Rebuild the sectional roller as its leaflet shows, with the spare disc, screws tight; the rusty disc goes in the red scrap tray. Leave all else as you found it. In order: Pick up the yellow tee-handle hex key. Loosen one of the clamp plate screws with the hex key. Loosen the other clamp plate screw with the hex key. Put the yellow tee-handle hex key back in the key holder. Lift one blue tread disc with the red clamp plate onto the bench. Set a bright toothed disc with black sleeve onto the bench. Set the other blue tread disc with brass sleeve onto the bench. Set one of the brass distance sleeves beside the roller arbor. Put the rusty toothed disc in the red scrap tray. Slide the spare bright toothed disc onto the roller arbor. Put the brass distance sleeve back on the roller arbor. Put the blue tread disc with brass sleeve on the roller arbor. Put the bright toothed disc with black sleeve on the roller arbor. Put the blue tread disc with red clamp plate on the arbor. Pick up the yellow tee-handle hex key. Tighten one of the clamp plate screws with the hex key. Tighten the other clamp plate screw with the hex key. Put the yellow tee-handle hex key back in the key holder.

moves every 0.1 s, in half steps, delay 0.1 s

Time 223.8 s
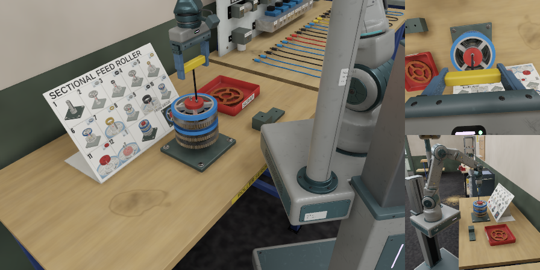C536 R491603465500600500435500424089e569508446

R500508500500530500500
R500504500499562498500
R500504500499588498500
R500504500500604500500
R502504499500610500500
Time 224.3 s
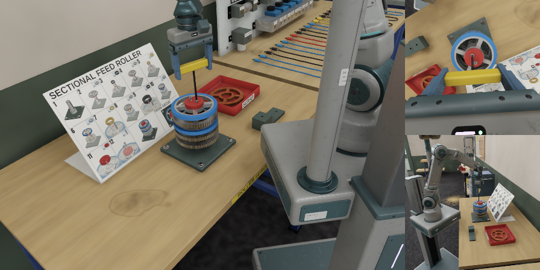C536 R491604465500600500406500466089e568508444

R500504500499612498500
R500504500499612498500
R503504501499612498500
R503504501500612500500
R502504499499612498500
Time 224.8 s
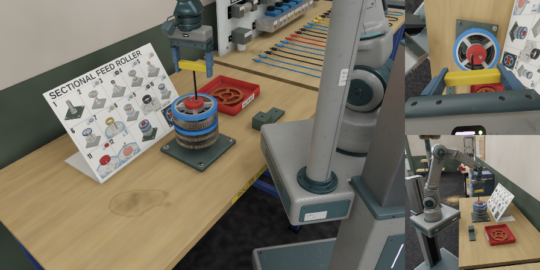C536 R491604465499600500423499564089e568508442

R502504499499612498500
R502504499499612498500
R502504499499612498500
R502504499499612498500
R502504499499612498500
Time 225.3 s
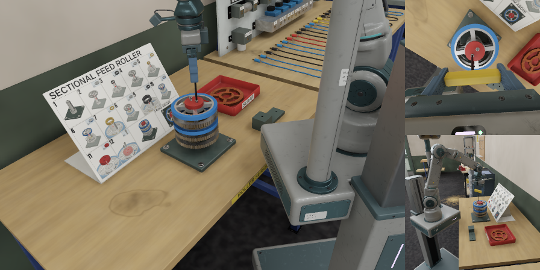C536 R491604465499600501516499599089e567508440

R502504499499612498500
R502504499499612498500
R502504499499612498500
R502504499497612499500
R502504499497612499500
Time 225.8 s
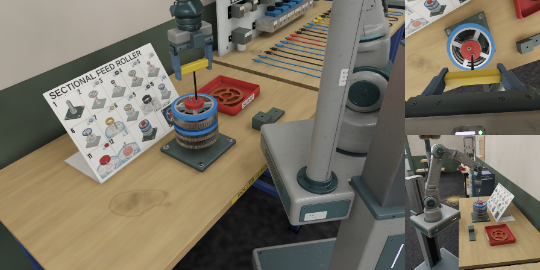C536 R491604465500600501593500536089e566508438

R501504497499612498500
R501504497499612498500
R501504497499612498500e492500486
R502504499500612500500
R501504497500612500500
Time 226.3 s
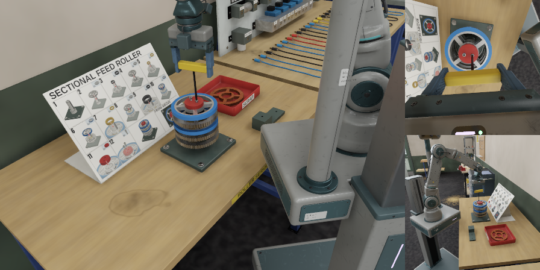C536 R491604465500600500578500437089e565508435

R500504500499604498500
R500504500497566499500
hold
R502504499500506500500
hold
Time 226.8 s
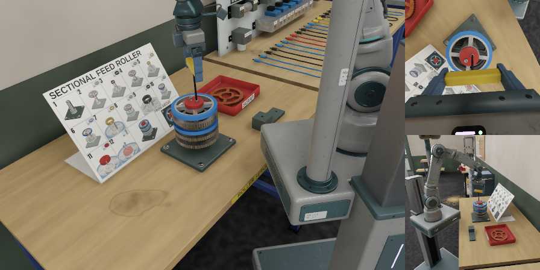C536 R491604465500600500529500404089e564508434

hold
R500492500
R500482500499492498500
R502482499500454500500
R502492499498412501500
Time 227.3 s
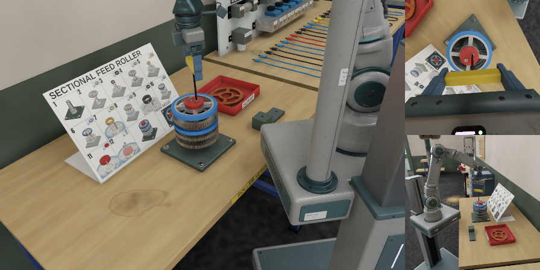C536 R491602465500600500535500406089e566508434

R500498500498394501500
R498502501500390500500
R500500500500390500500
R502500499500390500500
R501500502500390500500
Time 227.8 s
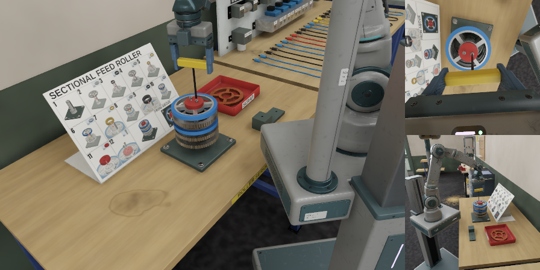C536 R491601464500600500598500478089e566508436

R501500502500390500500
R500500500498390501500
R500500500498390501500
R501500502500390500500
R500500500500388500500
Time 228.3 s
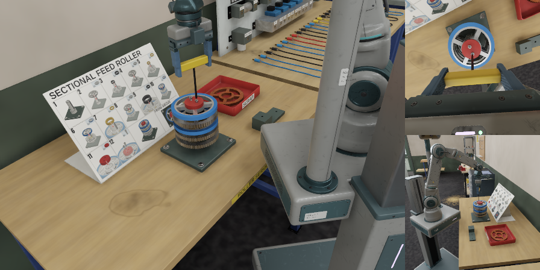C536 R491602465500600500568500573089e567508439

R500500500500388500500
R500498500500390500500
R500498500500390500500e502500499
R500500500500390500500
R502500499500390500500
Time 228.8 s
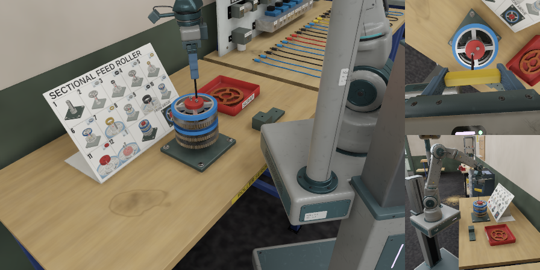C536 R491602465500600500471500596089e567508440

R501500502498390501500
R500500500498390501500
R500500500500390500500
R500498500500388500500
R500498500498388501500
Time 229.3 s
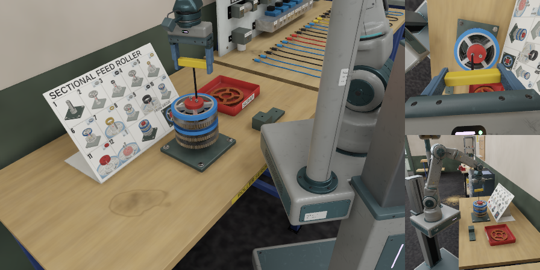C536 R491602465500600500403500523089e568508442

R500502500498390501500
R502504499501392502500
R502504499501406502500
R500504500500426500500
R500502500500456500500
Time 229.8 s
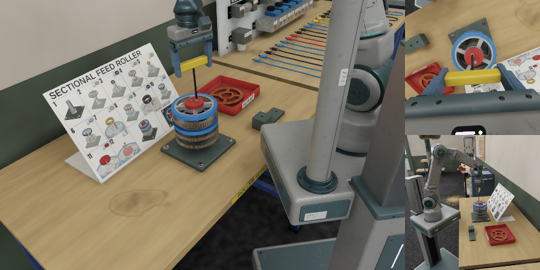C536 R491602464500600500429500429089e569508445

hold
hold
R500500500
hold
R500508500
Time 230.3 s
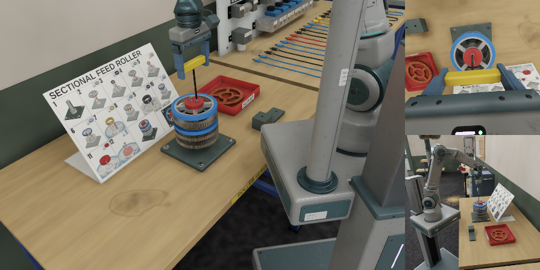C536 R491603465500600500434500425089e569508445

R503516501500504500500
R501512502499532498500
R500504500499564498500
R500504500500588500500
R502504499500604500500
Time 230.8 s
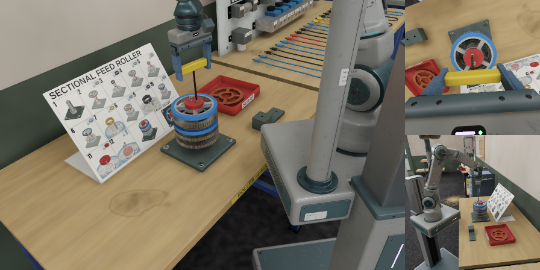C536 R491604465500600500414500449089e568508445

R502504499500612500500
R500504500499612498500
R501504502499612498500e492500486
R501504502499612498500
R502504499501612497500
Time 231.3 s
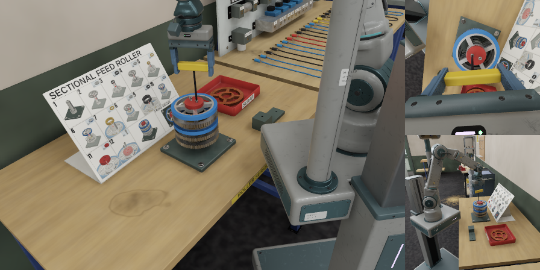C536 R491604465499600500412499548089e567508441

R502504499501612497500
R502504499499612498500
R503504501499612498500
R502504499499612498500
R502504499499612498500
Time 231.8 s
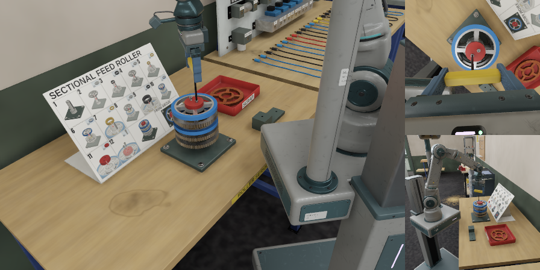C536 R491604465500600500497500600089e566508439

R502504499499612498500
R502504499499612498500
R502504499499612498500
R502504499499612498500
R502504499500612500500
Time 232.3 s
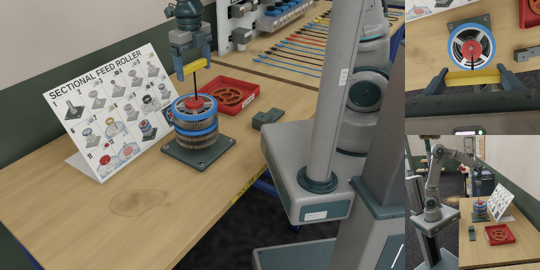C536 R491604465500600500585500553089e565508437

R502504499500612500500
R502504499499612498500
R501504497499612498500
R501504497499612498500
R502504499499612498500
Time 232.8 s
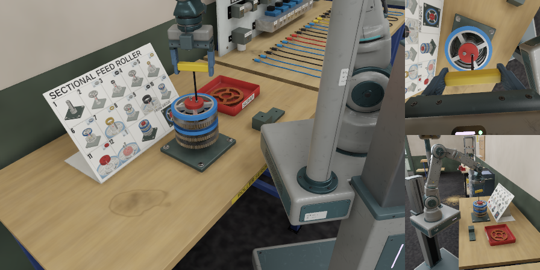C536 R491604465500600500589500454089e565508435

R500504500499612498500e492502486
R502504499499606498500
R501504497502566499500
R502504499500524500500
hold
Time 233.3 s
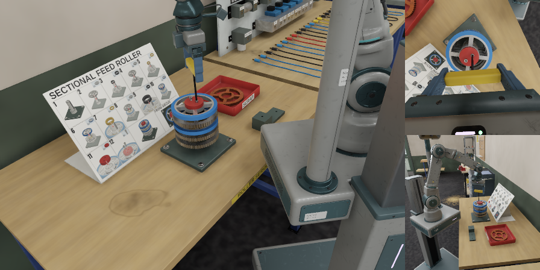C536 R491604465500600501528501404089e564508433

hold
R500492500
R500482500499494498500
R502482499500454500500
R502492499500412500500
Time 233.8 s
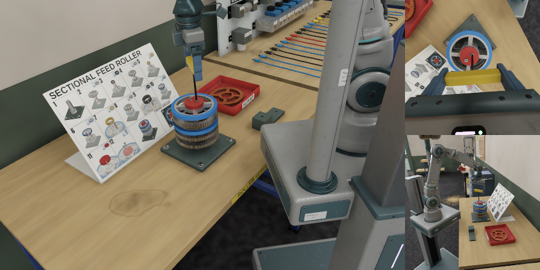C536 R491602465500600500533500406089e565508433

R500500500500394500500
R500502500500390500500
R500500500498390501500
R500498500498390501500
R501500502500390500500
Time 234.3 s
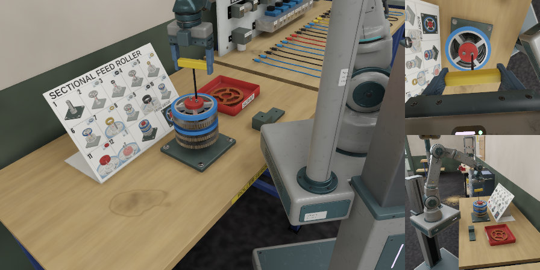C536 R491602464500600500597500477089e566508436

R500500500500390500500
R502500499500390500500
R500500500500390500500
R501500502500390500500
R501500502500390500500
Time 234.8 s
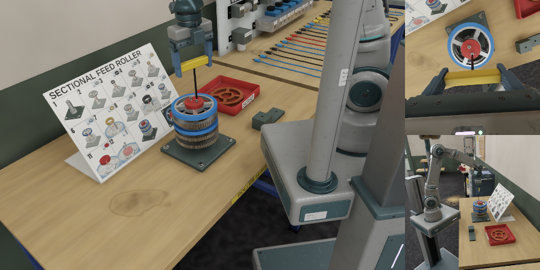C536 R491602465500600500569500572089e567508438

R500500500500390500500
R500498500500388500500
R500498500500388500500e501500502
R500500500498390501500
R500500500498390501500
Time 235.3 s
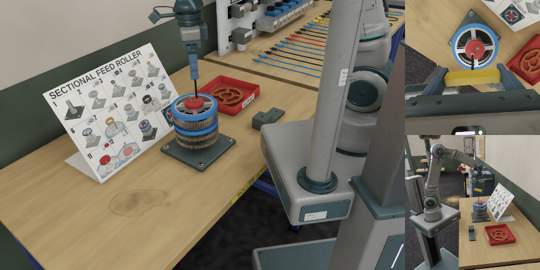C536 R491602465500600500472500596089e567508439

R501500502500390500500
R500500500500390500500
R500500500500390500500
R500500500500390500500
R500500500498390501500
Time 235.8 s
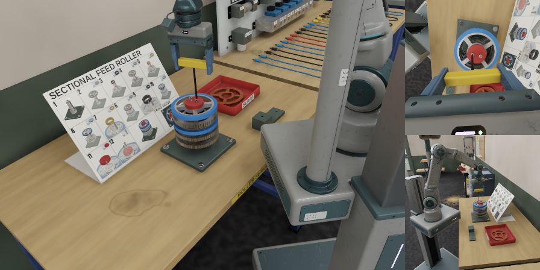C536 R491602465500600500403500525089e568508442

R500500500498390501500
R500502500501392502500
R502504499501404502500e501500502
R502504499500424500500
R500502500500456500500
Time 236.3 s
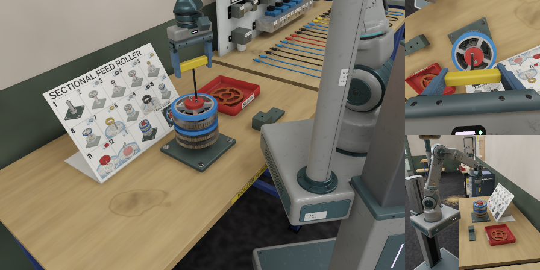C536 R491603464500600500424500435089e568508443

hold
hold
hold
R501502497
R501504497
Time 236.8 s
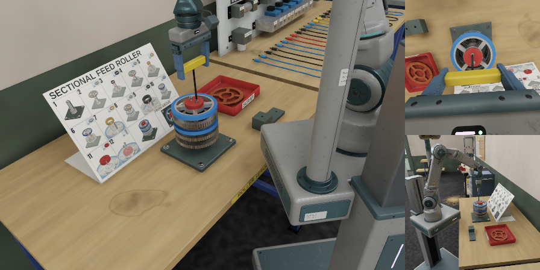C536 R491603465500600500433500426089e568508444

R502508499
R500512500500502500500
R502510499497520499500
R502504499497544499500
R502504499499576498500
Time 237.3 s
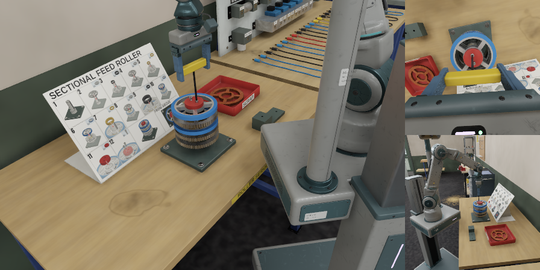C536 R491604465499600500422500438089e568508444

R501504497499600498500
R502504499499610498500
R502504499499610498500
R502504499499612498500
R502504499499612498500
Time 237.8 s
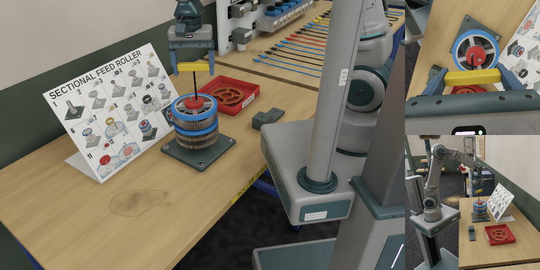C536 R491604465499600501405499531089e567508441

R502504499497612499500
R502504499497612499500
R502504499499612498500
R502504499499612498500
R502504499499612498500
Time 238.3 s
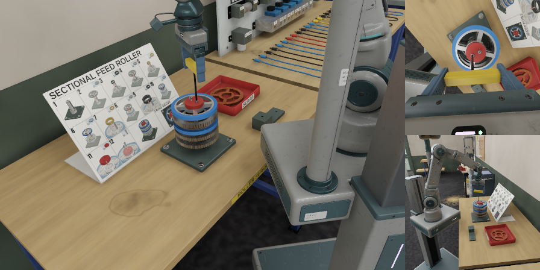C536 R491604465499600501479499598089e567508439

R502504499497612499500e492500486
R502504499497612499500
R501504497499612498500
R501504497499612498500
R502504499497612499500
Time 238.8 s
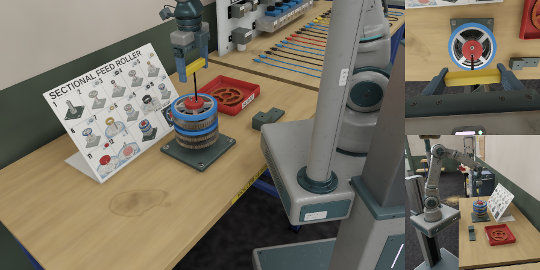C536 R491604465500600501574499568089e565508436

R502504499497612499500
R501504497499612498500
R501504497499612498500
R501504497499612498500
R502504499498612501500
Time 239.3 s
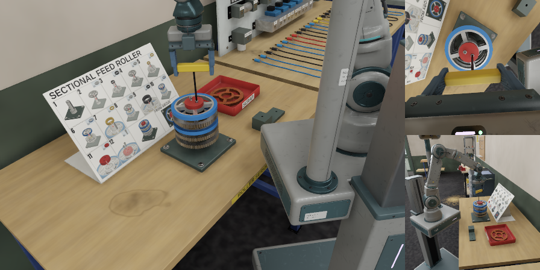C536 R491604465500600501596500470089e564508435

R502504499498612501500
R501504497499612498500
R501504497499612498500
R501504497499612498500
R502504499499606498500
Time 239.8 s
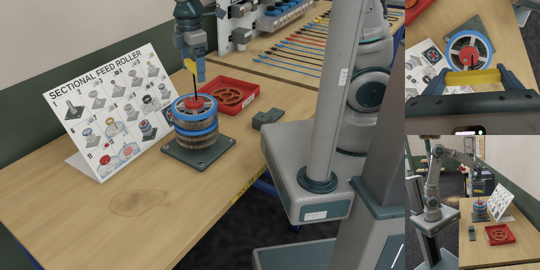C536 R491605465500600501523501403089e564508433

R502504499497566499500
R501504497499524498500
R501504497499506498500
hold
hold
R502502499497494499500
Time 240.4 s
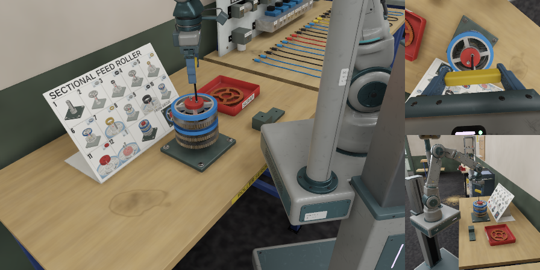C536 R491605465500600501494501400089e564508432

R501498497499486498500
R501490497
R502482499497490499500
R502484499498454501500
R501494502498412501500
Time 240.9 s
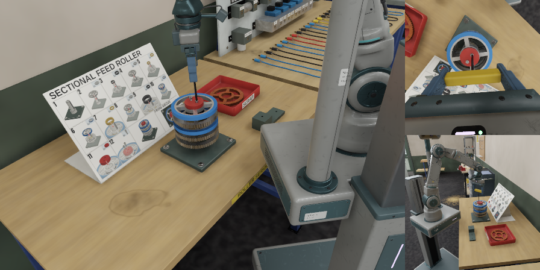C536 R491602464500600500507500400089e565508433

R500500500500392500500
R500500500500390500500e500500500
R502498499500390500500
R502500499498390501500
R501500502498390501500
